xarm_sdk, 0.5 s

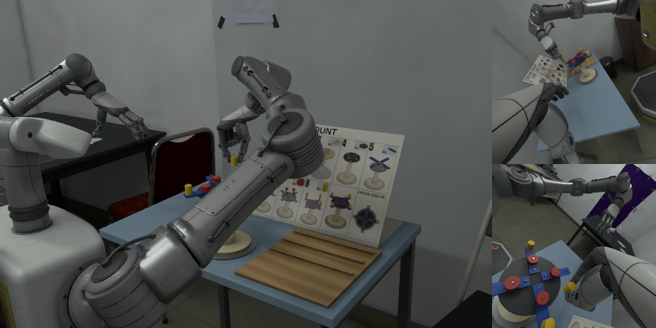R 616 51 224, 0 0 -100, -31 95 0, 4, tips 16 36 134, 17 64 135, 7 49 68, -11 47 60. L 509 449 235, 0 0 -100, -36 93 0, 104, tips 6 35 118, 25 -136 118, 7 -137 118, -12 -138 114. Base. Camera -252 -830 611, 68 66 -31, 68 -73 -5
right.set_servo_cartesian([616.1, 50.8, 224.3, -180.0, 0.1, -162.0])
right.set_gripper_position(33)
right.move_thumb(16.2, 36.1, 133.7)
right.move_index(17.0, 64.0, 134.8)
right.move_middle(6.9, 48.7, 67.7)
right.move_ring(-10.9, 46.8, 60.1)
left.set_servo_cartesian([509.4, 448.5, 235.0, -179.8, -0.2, -159.0])
left.set_gripper_position(850)
left.move_thumb(6.1, 35.2, 117.5)
left.move_index(24.5, -136.1, 117.9)
left.move_middle(6.7, -136.8, 118.3)
left.move_ring(-11.6, -137.6, 114.0)
base.move(0.0, 0.0, 0.0)

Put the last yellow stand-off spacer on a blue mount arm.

right.set_servo_cartesian([585.1, 116.0, 206.0, -180.2, 0.5, -160.1])
right.set_gripper_position(0)
right.move_thumb(16.9, 51.3, 128.9)
right.move_index(18.9, 50.0, 129.4)
right.move_middle(6.8, 48.7, 67.6)
right.move_ring(-11.6, 46.3, 59.9)
left.set_servo_cartesian([509.5, 448.3, 234.7, -179.9, -0.2, -159.0])
left.move_thumb(5.8, 35.1, 117.5)
left.move_middle(6.6, -136.9, 118.2)
left.move_ring(-11.6, -137.6, 114.1)
